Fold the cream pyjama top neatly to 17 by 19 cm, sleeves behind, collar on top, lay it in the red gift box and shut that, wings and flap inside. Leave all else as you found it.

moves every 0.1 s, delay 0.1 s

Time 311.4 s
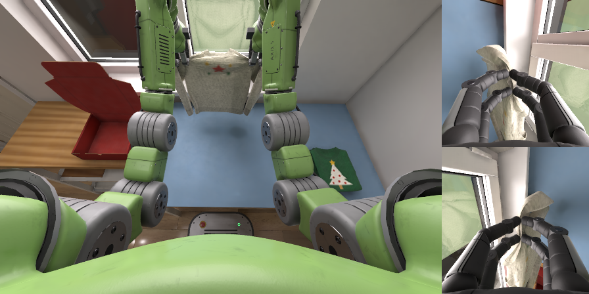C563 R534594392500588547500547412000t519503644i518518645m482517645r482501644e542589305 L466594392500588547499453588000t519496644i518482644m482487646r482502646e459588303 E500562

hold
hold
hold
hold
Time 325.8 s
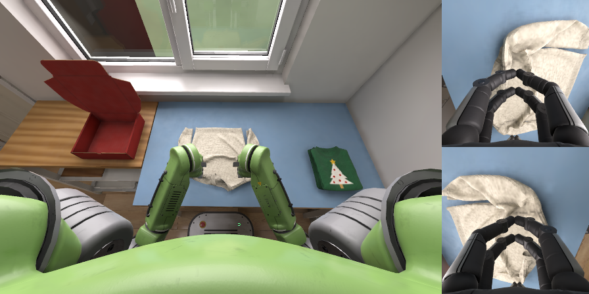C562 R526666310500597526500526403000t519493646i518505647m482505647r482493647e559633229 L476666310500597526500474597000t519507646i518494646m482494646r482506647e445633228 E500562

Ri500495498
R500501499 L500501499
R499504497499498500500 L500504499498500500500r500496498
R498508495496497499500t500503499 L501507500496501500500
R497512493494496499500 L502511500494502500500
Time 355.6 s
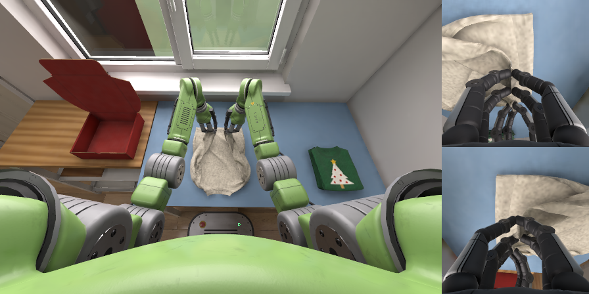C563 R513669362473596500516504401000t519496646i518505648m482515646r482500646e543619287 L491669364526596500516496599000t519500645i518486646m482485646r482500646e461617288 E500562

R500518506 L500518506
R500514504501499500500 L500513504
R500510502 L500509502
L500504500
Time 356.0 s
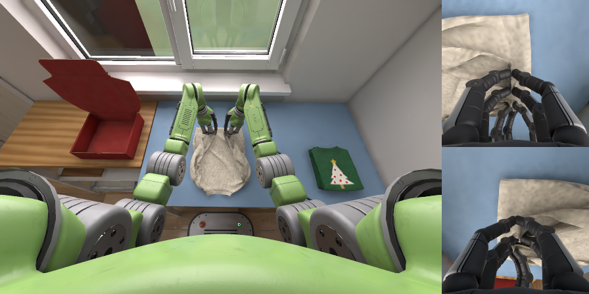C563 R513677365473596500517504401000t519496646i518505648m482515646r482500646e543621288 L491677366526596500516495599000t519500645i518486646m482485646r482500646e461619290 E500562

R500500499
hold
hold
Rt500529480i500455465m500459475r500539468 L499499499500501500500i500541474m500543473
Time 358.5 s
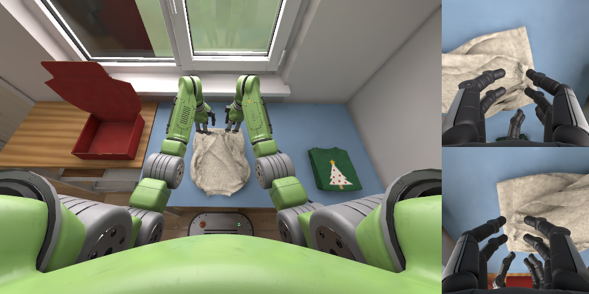C563 R514666364480598503493501400029t519477647i518522647m482522647r482478647e542618288 L486667362519598499534494594034t519525647i518475647m482475646r482525647e460615287 E500562

R499492499500518500500 L490493486501514502500
R499493499500517500500 L490494485501515502500
R499494499500518500500 L491495484501515502500
R499494499499518500500 L491495483501514502500
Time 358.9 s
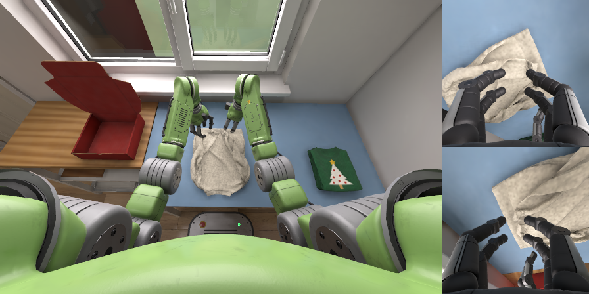C563 R514662364481598508467501406029t519477647i518522647m482522647r482478647e542619286 L481664356516599498554493584034t519525647i518475647m482475646r482525647e459614283 E500562

R499494499499518500500 L490495483501514502500
R499495500500518499500 L491496481501515502500
R498495500500518499500 L491497480501515503500
R497495500500518500500 L491496478501514503500
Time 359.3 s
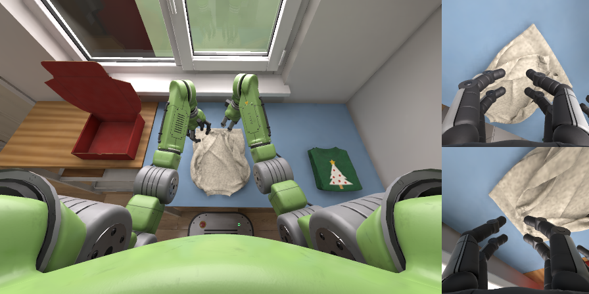C563 R513660364485598512442501418029t519477647i518522647m482522647r482478647e541620285 L477662349512599497571493570034t519525647i518475647m482475646r482525647e458613276 E500562

R497495500500517500500 L491496477501514502500
R497496500500517500500 L492497476501515502500
R496497501500518500500 L492498475501515502500
R495497501500518500500e497499502 L492498474501514502500e496504477
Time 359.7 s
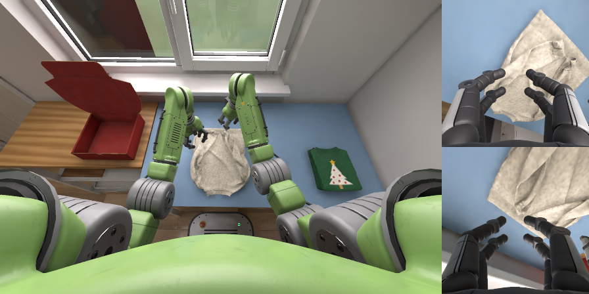C563 R512659365488598515422500437029t519477647i518522647m482522647r482478647e540621285 L473661339508600497585494552034t519525647i518475647m482475646r482525647e456613267 E500562

R495497501499518500500 L491498473501514502500e496506477
R494498502499518500500e497498503 L491499471501514502500e496507475
R494498502500518499500 L492499470501514502500
R493498502500517499500 L493499468501515502500
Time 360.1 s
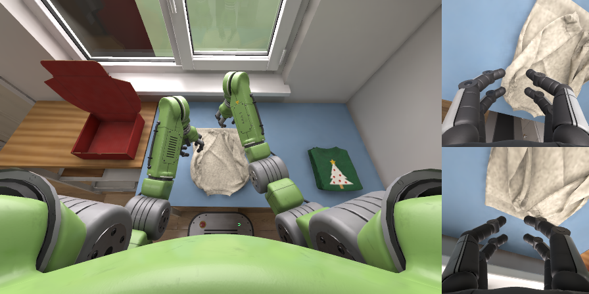C563 R509657366493598517408500461029t519477647i518522647m482522647r482478647e537619286 L469660327505600498594496533034t519525647i518475647m482475646r482525647e455614255 E500562

R493498503500517500500 L492499468501515503500
R492498503500516500500 L493499470500513502500
R493499503500515500500 L494499472500511502500
R494499503500512500500 L495500476500509502500
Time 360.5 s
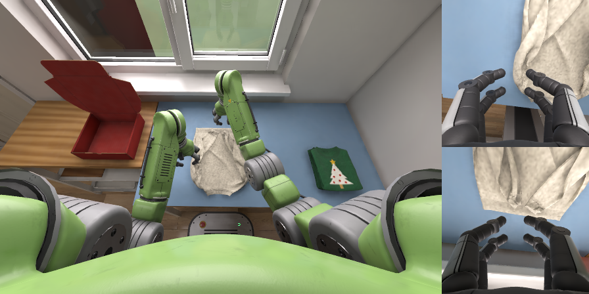C562 R506657368498598517401501485029t519477647i518522647m482522647r482478647e534618288 L466659314502600499599498513034t519525647i518475647m482475646r482525647e452613242 E500562

R495500502500509500500 L497500479500508501500
R496499501500507500500 L498500484500506501500
R497499500500506500500 L498500488500504501500
L499500493
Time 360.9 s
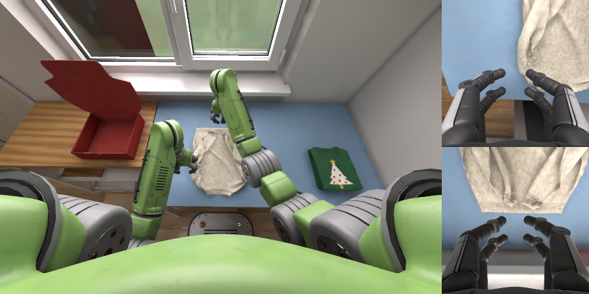C562 R504657369501599517400501498029t519477647i518522647m482522647r482478647e532617290 L464659306500600500600500502034t519525647i518475647m482475646r482525647e451612232 E500562

L500499497500501500500
hold
hold
hold
hold
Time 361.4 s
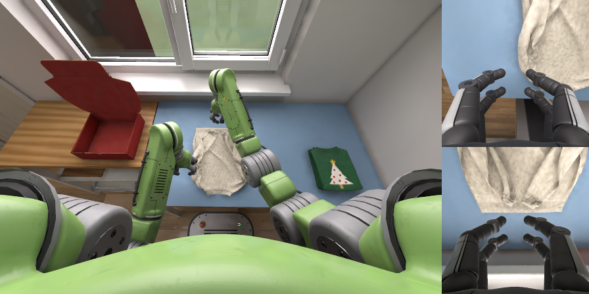C562 R504657369501599517400501500029t519477647i518522647m482522647r482478647e532617290 L464659305500600500600500500034t519525647i518475647m482475646r482525647e450612231 E500562

R491500499e500499500 L502503500500498500500e500507503
R481501498499500500500 L504506500500495500500
R471502497497500500500 L506508500500492500500
R465504497496500501500 L507511500500489500500
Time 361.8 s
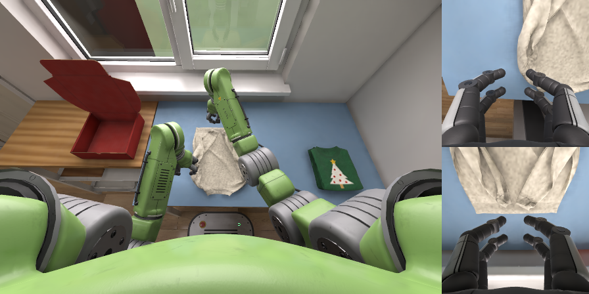C562 R498657369501599516400501500029t519477647i518522647m482522647r482478647e530616291 L465660306500600500600500505034t519525647i518475647m482475646r482525647e450614232 E500562

R464508497496500501500 L508513500500488500500
R467510497497500501500 L508512500500489500500
R471511498497499501500 L508512500501489500500
R474513498496499501500 L509512499501488500500
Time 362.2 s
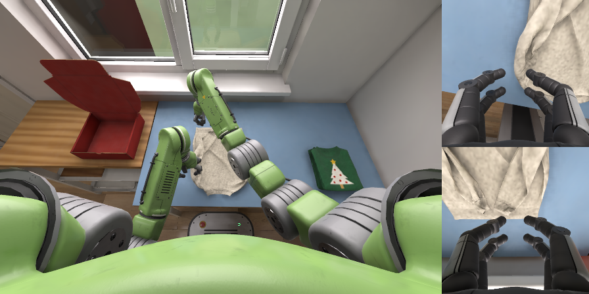C562 R483661368500600510400500500029t519477647i518522647m482522647r482478647e522612295 L468666306500600500597501522034t519525647i518475647m482475646r482525647e450618232 E500562

R477518499496500501500 L509512499500488500500
R481523500495500501500 L508511500500489500500
R486522500496500500500 L506509500500491499500
R492517499497500500500 L505507500500494499500
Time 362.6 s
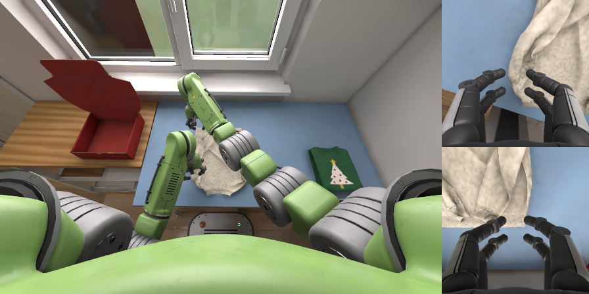C562 R474670367500600502400500500029t519477647i518523647m482522647r482478647e516608300 L472671306499600500592501539034t519525647i518475647m482475646r482525647e450622233 E500562

R497509499
R500502499500500501500
hold
hold
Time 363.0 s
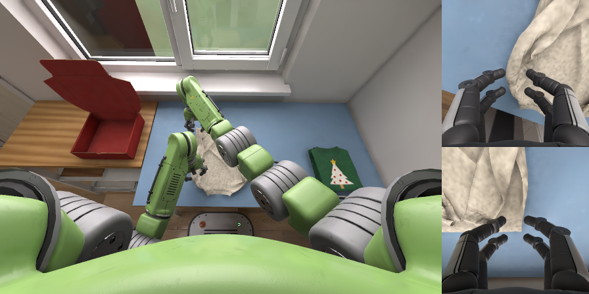C563 R472673367500600500400500500029t519477647i518523647m482522647r482478647e513605302 L473673306500600500591500542034t519525647i518475647m482475646r482525647e450623234 E500562

hold
hold
R501499500 L501500500
R502499500
hold
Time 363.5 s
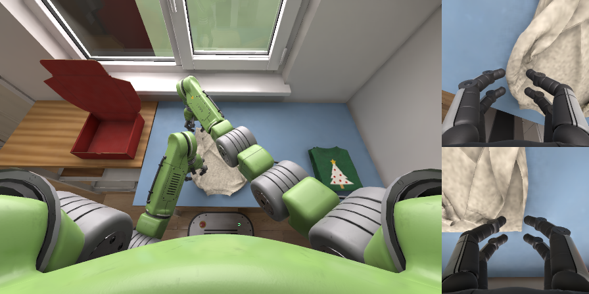C563 R472673367500600500400500500029t519477647i518523647m482522647r482478647e514605302 L473673306500600500591500542034t519525647i518475647m482475646r482525647e450623234 E500562

hold
hold
R500501499t500503499i500498499m500497499r500503499 L501502499t500499500i500501500m500501500r500499500
R500504499t500507498i500492498m500491498r500509498 L501504499t500492498i500511497m500511497r500489497
R501507499t500502499i500498499m500497499r500502499 L501507499t500497500i500502500m500502500r500498500
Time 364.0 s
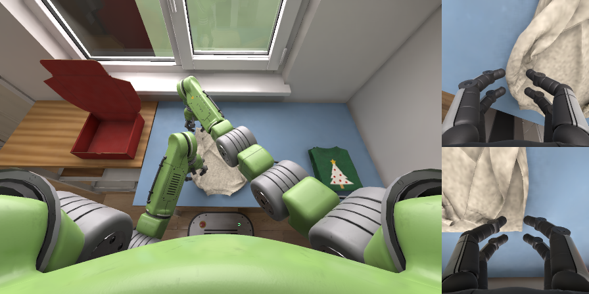C562 R472674368500600500400500500026t519479646i518521646m482521646r482479646e514605302 L473674306500600500591500542033t519524647i518476646m482475646r482524646e450623234 E500562

R501509498t500499501i500501501m500501501r500499501 L500510498t500495498i500507498m500507498r500493498
R501509499m500504501 L500511498501499500500t500502500i500497501m500498501r500502501
R500509499 L500510498t500502501m500498501r500502501
R500510499r500499500 L501510498
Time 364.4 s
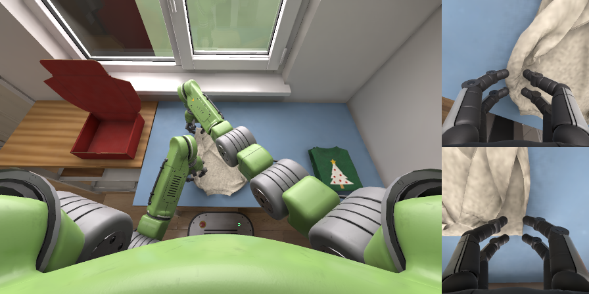C563 R472678368500600500400500500025t519480647i518521646m482520647r482480647e513606303 L472678306500600500590500543024t519521645i518480645m482481645r482519646e450625233 E500562

R501510498e499498501 L501510498e500513501
R501507498 L500508499
R501505499 L500506499
hold
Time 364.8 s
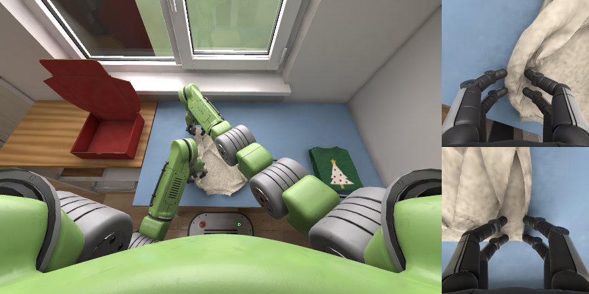C563 R472682367500600500400500500025t519479647i518521647m482521647r482480647e513605303 L472682306500600501590499543028t519522647i518478646m482479646r482522646e449629232 E500562

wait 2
Lt499500500
Rt500504499i500497500m500497500r500502500 Lt499497500i500502501m500502501r500498501
R501501499t500506500i500495500m500495500r500505500 Lt500495500i500504500m500504500r500496500
R501502499i500495500 Lt500495500i500505500m500505500r500495500
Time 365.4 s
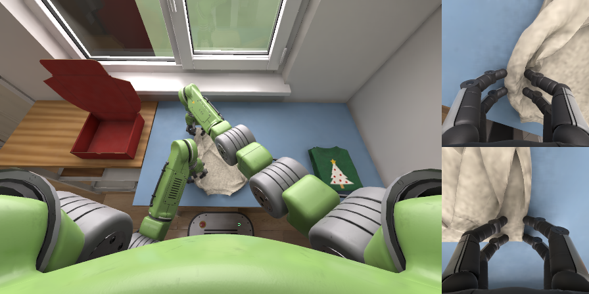C562 R472682367500600500400500500024t519480647i518520647m482520647r482480646e513605303 L472682306501600501590499543027t518521647i518478646m482479647r482521646e449629232 E500562

Rt500505500i500495500m500495500r500505500 Lt500495500i500505500m500506500r500495500
Rt500506500i500495500m500495500r500505500 L500502499t500495500i500505500m500505500r500495500
Rt500501499i500495500m500495500r500505500 Lt500495500i500505500m500505500r500495500
Ri500495500m500495500r500505500 Lt500495500i500505500m500505500r500494500
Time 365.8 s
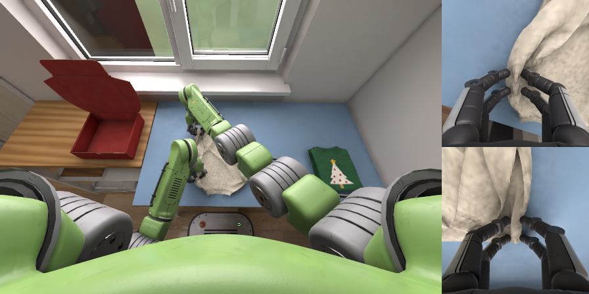C562 R472682368500600500400500500013t519485647i518515647m482514647r482484647e512605304 L472682306501600501590499543015t518515647i518484647m482485647r482518647e449629233 E500562

Ri500494500m500495500r500506500 Lt500495500i500505500m500505500r500499500
Ri500494500m500495500r500501500 Lt500495500i500505500m500506500
Ri500494500m500495500 L499503498t500494500i500505500m500506500
Ri500494499m500494499 Lt500494500i500506500m500506500
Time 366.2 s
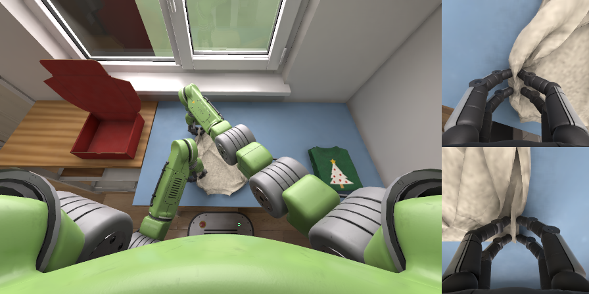C562 R472682368500600501400500500008t519485646i518509647m482509647r482486647e512605304 L473682306501600501590499543004t518509647i518489647m482491647r482518647e449629233 E500562

Ri500493499m500494499 Lt500493499i500507499m500506499
R500503498m500495500 L499503498t500498499i500508499m500506500
Rt500506498i500490495m500492496r500511496 Lt500485492i500520490m500516491r500483493
R500503498499500500500t500518492i500476484m500477485r500528486 L499503498499500501500t500473484i500534478m500530479r500467483
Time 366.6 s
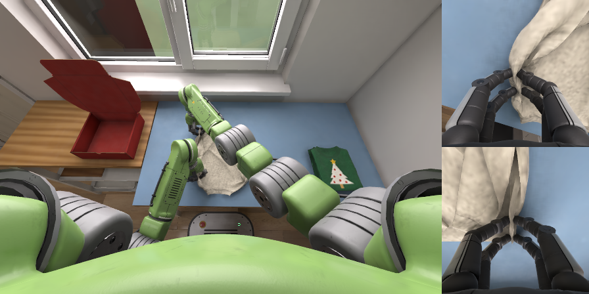C562 R472682368500600501400500500004t519484646i518504647m482503646r482484647e513605304 L473682306501600501590499543002t518508649i518490648m482496647r482518647e449629233 E500562

Rt500528485i500464471m500466472r500541474 Lt500465477i500544466m500538468r500457473
Rt500529483i500461468m500463469r500543471
Rr500543472 Lr500459474
Rm500463470
hold
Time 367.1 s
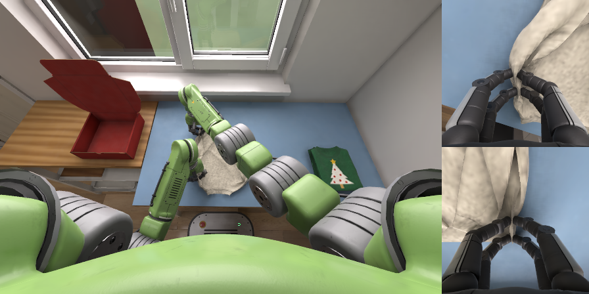C562 R472682368500600500400500500000t519487645i518502646m482501645r482486646e512604304 L472682306500600501590500543000t518507648i518491648m482499646r482515645e449629233 E500562

R500503499
hold
hold
L500503499
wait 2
R500502498
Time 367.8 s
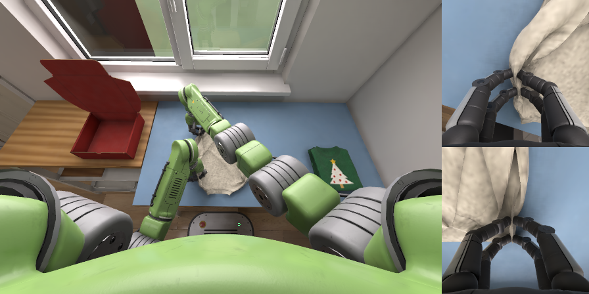C562 R472682368500600500400500500000t519487645i518502646m482501645r482486646e512604305 L472682306500600501590500543000t518507648i518491648m482499646r482515645e449629233 E500562

hold
hold
R500503498 L500502499
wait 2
R501501499 L500501498500501500500
R501500498 L500499498500502500500
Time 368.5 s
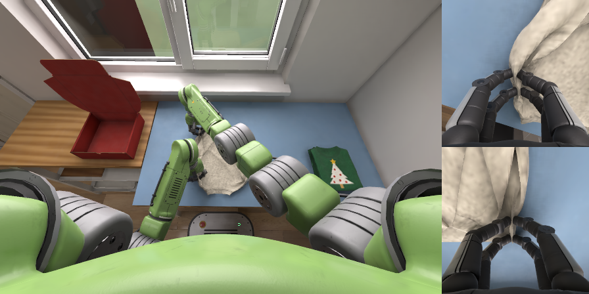C562 R472682368500600500400500500000t519487645i518502646m482501645r482486646e512604304 L472682306500600501590500543000t518507648i518491648m482499646r482515645e449629233 E500562

R501497498 L500497498499503500500
R502494499 L501495498499505500500
R503491499 L503493497500506500500
R504490499500500501500 L504491496500507500500
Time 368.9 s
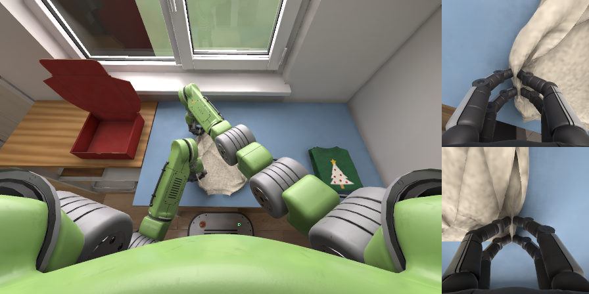C563 R472681367500600500400500500000t519487645i518502646m482501645r482486646e513605303 L473681305500600500592500538000t518507648i518491648m482499646r482515645e449628232 E500562

R505491499 L504491496500507500500
R505491500 L504492497499507500500
R506492499 L505493498499507500500
R507492500 L505494497500507499500
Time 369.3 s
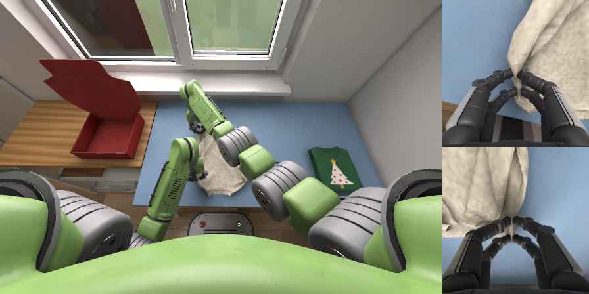C562 R474678368499600500400499500000t519487645i518502646m482501645r482486646e515606303 L474677304500600500596500529000t518507648i518491648m482499646r482515645e449626232 E500562

R509494500 L507493496500507498500
R510494500 L508493497500507498500
R511495500 L509494497500507498500
R510496500 L509495497500507498500
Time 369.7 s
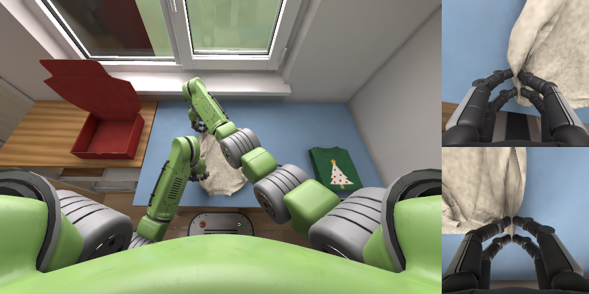C562 R477675368499600500400499500000t519487645i518502646m482501645r482486646e517607302 L477674303502600500598498518000t518507648i518491648m482499646r482515645e449625232 E500562

R509499499500500499500 L509497497500507498500
R509500500500500498500 L509498497500507498500
R510501500500500497500 L510500497501507498500
R510502499500500497500 L510502498501507497500
